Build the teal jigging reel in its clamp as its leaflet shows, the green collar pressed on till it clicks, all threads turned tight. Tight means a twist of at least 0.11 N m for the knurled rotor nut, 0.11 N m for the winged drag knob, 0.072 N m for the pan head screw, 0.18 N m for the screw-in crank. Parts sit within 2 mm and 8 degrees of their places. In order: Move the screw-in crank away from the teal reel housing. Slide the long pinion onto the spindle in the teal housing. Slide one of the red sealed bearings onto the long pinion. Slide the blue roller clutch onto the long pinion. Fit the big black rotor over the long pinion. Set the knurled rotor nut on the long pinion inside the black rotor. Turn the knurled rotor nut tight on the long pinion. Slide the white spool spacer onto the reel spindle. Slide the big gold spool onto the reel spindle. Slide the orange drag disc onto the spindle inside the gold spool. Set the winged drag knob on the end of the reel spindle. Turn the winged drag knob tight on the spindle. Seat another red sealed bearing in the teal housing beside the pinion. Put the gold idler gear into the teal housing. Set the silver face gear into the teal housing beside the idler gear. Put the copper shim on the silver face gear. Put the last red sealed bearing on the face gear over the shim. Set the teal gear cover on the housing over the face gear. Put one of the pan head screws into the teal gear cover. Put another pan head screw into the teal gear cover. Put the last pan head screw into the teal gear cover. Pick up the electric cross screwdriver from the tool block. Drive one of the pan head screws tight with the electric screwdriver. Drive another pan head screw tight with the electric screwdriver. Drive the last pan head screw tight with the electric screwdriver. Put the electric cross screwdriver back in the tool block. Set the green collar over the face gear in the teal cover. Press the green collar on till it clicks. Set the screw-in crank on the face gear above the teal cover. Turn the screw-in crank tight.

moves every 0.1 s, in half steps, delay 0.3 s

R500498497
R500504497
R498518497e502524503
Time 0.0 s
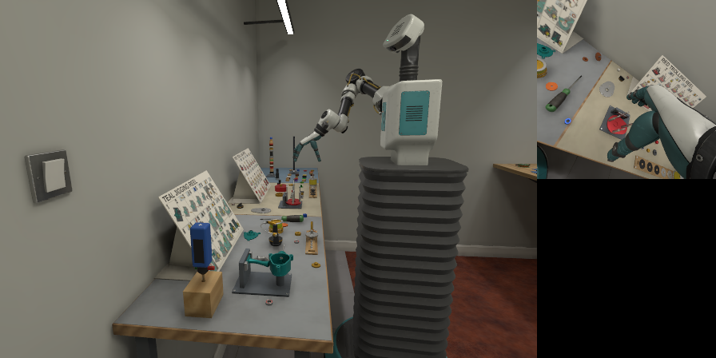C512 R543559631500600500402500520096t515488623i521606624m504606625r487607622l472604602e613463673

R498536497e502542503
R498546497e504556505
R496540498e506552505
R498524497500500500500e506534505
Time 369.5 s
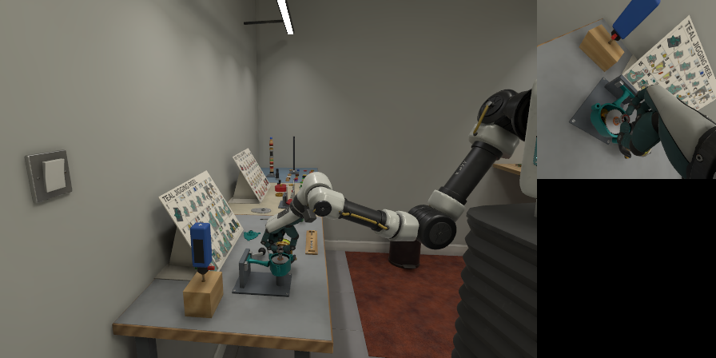C512 R502600460503599516401500514007t518531607i518560607m506545563r490543556l478542551e600576444

R502504506462498504500
R501504504464498502500
R501504502477500503500
R502504499
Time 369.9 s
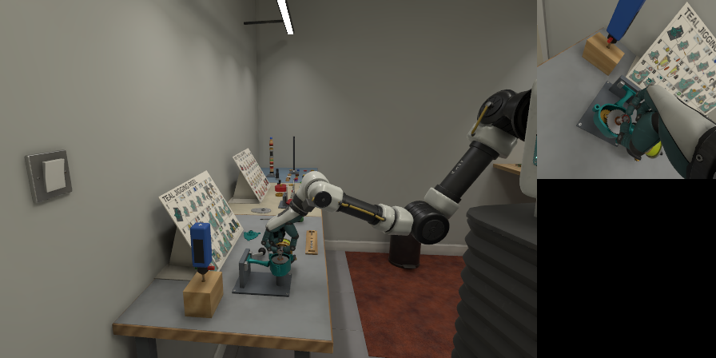C512 R502601461501600492401502513007t518531607i518560607m506545563r490543556l478542551e601576455

hold
R502500496
R502500493
R501500492502500499500
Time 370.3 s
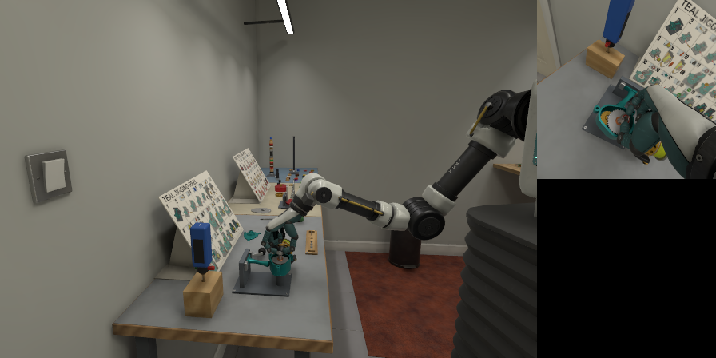C512 R502602461500598482401503513007t518531607i518561607m506545563r490543556l478542551e602576460

R501498492506500498500
R502498493513500497500
R502500493520500497500
R502500493525500496500
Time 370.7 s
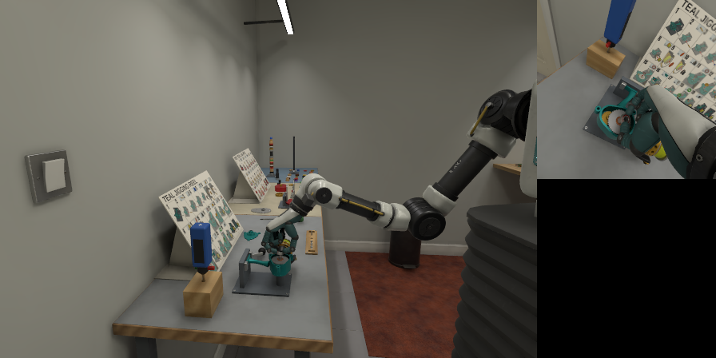C512 R502602460501599483401503513007t517531607i518561607m506545563r490543556l478542551e602576459

R501502494528500496500
R501502494525500496500
R502502496516500498500
hold
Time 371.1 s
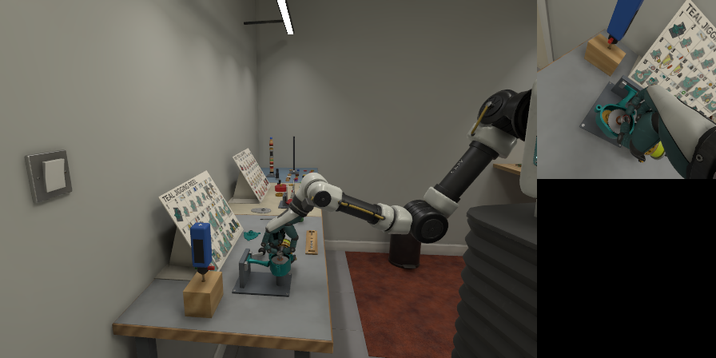C512 R502602460503600498401503513007t517531606i518561608m506545563r490543556l478542551e600576452

hold
hold
R503498498502500499500
R502496499
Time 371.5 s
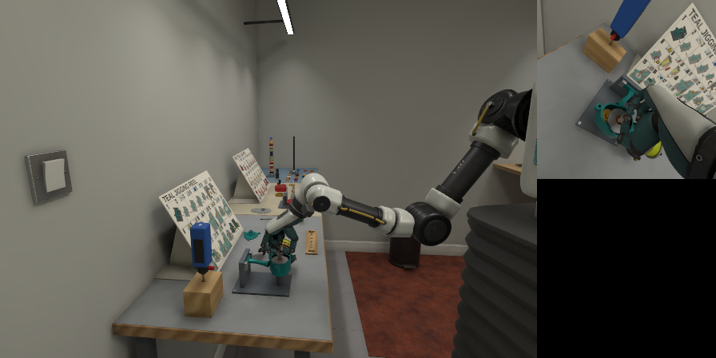C512 R502602460504600504401503514006t517532606i518561608m506545563r490543556l478542551e600576449

R502492499
R502490499
R502490499
hold
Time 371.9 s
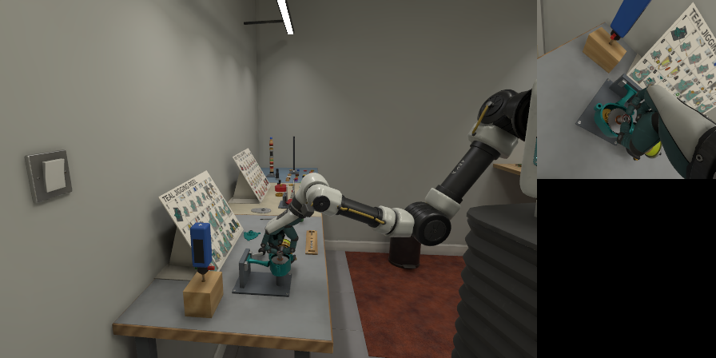C512 R502602460504600505401504514006t517531607i518561608m506545563r490543556l478542551e600576449

hold
hold
R503496500488500501500
R502496503477498503500
R502496506471498502500
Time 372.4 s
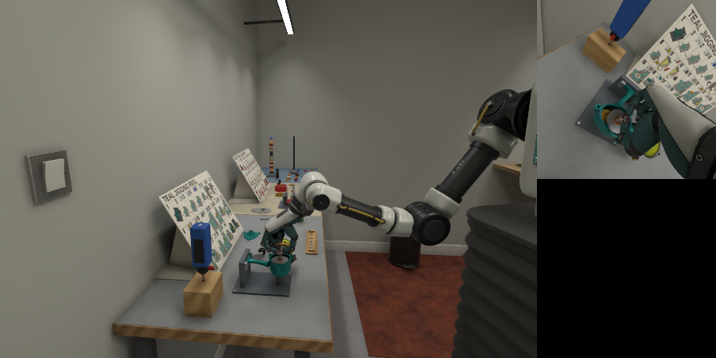C512 R502601460504600505401503514006t518531607i518561608m506545563r490543556l478542551e599576449

R501496504470500503500
R502498503470500503500
R502498503471500502500
R501500502481500502500
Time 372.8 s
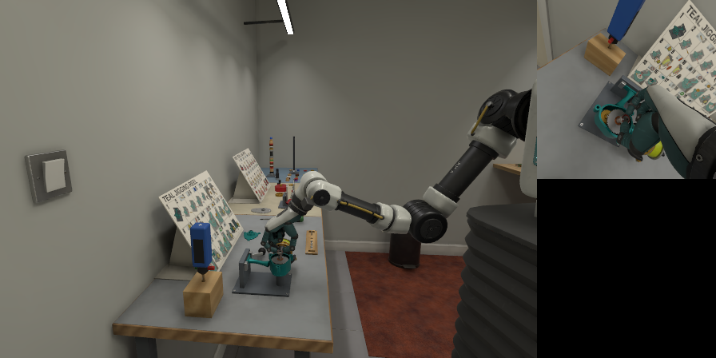C512 R502601461503599490401504512006t518531607i518561608m506545563r490543556l478542551e600575457

R502502499
hold
R502498496500500500500
R501496494
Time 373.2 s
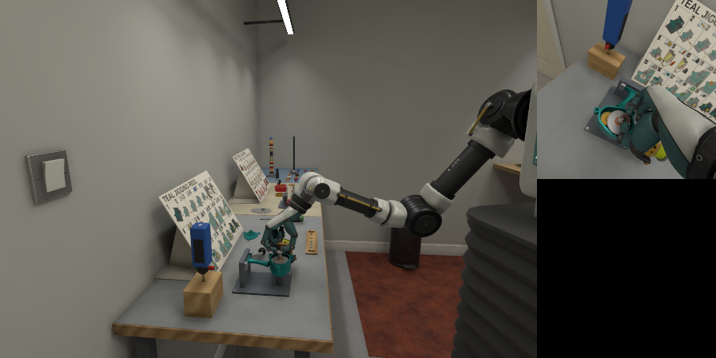C512 R502602461502597474401505512006t518531607i518561608m506545563r490543556l478542551e602575463

R501496494
R501496494507500500500
R502496493514500499500
R502498493520500497500
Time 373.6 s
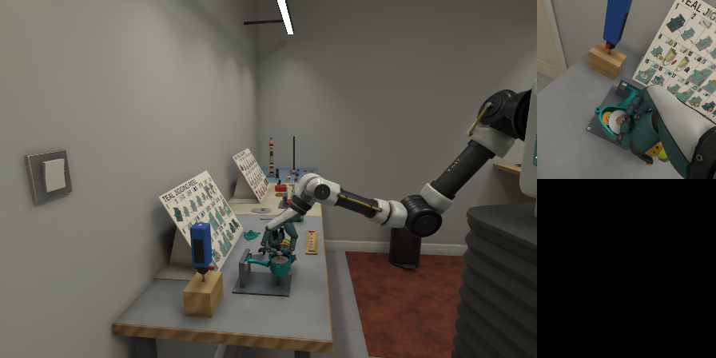C512 R501602460502597474401505512006t518531607i518561608m506545563r490543556l478542551e602575463

R502498496525500496500
R502500496528500496500
R502500496525500496500
R502500496516500498500
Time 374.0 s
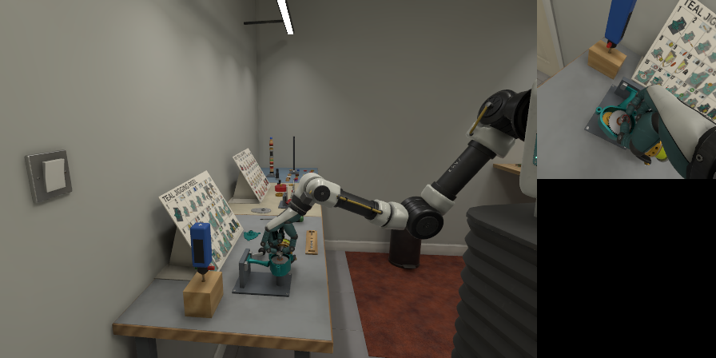C512 R501602460503599484401505512006t518531607i518561608m506545563r490543556l478542551e600575457

hold
hold
hold
hold
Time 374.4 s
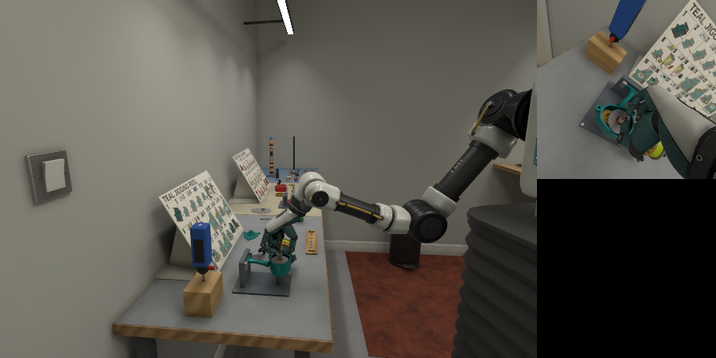C512 R501602460505600497401505513006t518531607i518561608m506545563r490543556l478542551e599575452

R502496499
R502494499
R503490500
R503488500
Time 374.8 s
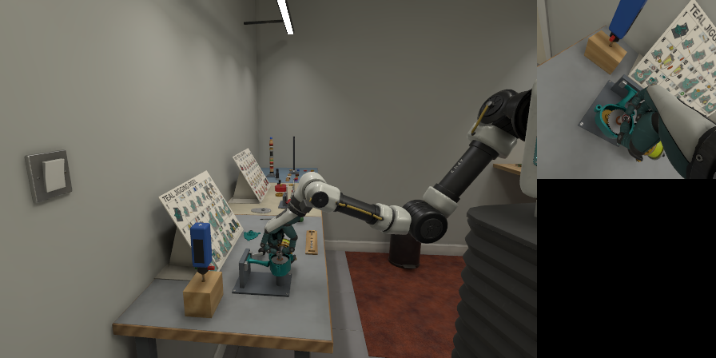C512 R501602460505600498401505513006t518531607i518561608m506545563r490543556l478542551e599575452

hold
R502492499
hold
hold
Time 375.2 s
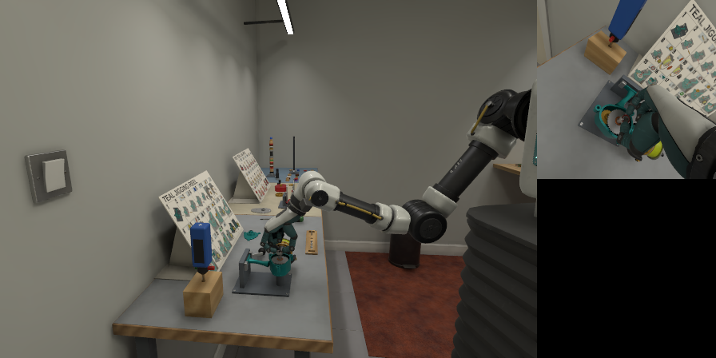C512 R501601460505600498401505513006t518531607i518561608m506545563r490543556l478542551e599575452

hold
R503498500488500501500
R505498504474500502500
R506500505464500502500
